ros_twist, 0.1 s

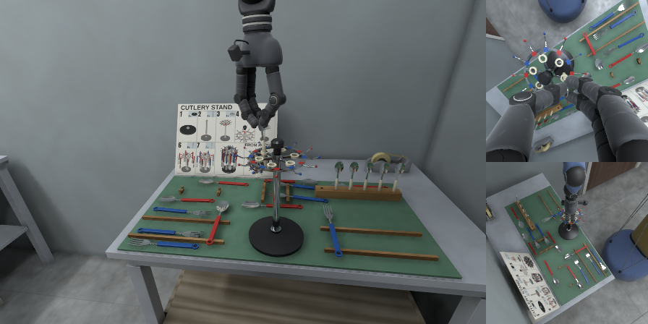R 639 -267 336, -6 -2 -100, 57 82 -5, 0, tips 0 -10 176, 15 6 177, -15 7 177. Base. Camera 76 -320 504, 88 16 -44, 15 -99 -5

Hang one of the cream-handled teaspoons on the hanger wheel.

twist: {linear: {x: -0.034, y: 0.020, z: -0.025}, angular: {x: -0.03, y: 0.02, z: 0.75}}
gripper: {position: 0.000}
thumb: {thumb_x: 0.000, thumb_y: 0.000, thumb_z: 0.000}
index: {index_x: 0.000, index_y: 0.000, index_z: 0.000}
middle: {middle_x: 0.000, middle_y: 0.000, middle_z: 0.000}
cmd_vel: {linear: {x: 0.000, y: 0.000}, angular: {z: 0.00}}
